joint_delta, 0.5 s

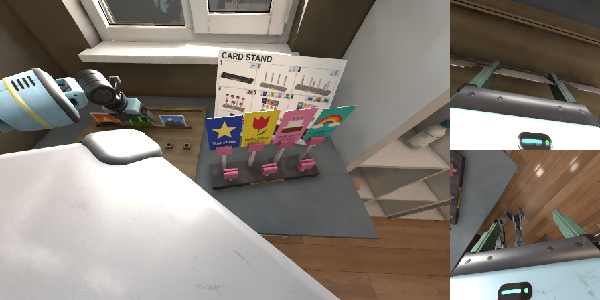R joints 142 62 -79 126 -65 107 -111, 375 -270 287, 1 1 -100, -1 -100 -1, 110. L joints 134 114 -112 118 63 -66 47, 345 615 56, 33 24 -91, 59 -81 0, 100. Torso joints 351. Base. Head 38 54. Camera 191 45 482, 46 36 -81, 61 -79 0

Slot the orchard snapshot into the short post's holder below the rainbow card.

L498505566512537446481496 B500500500
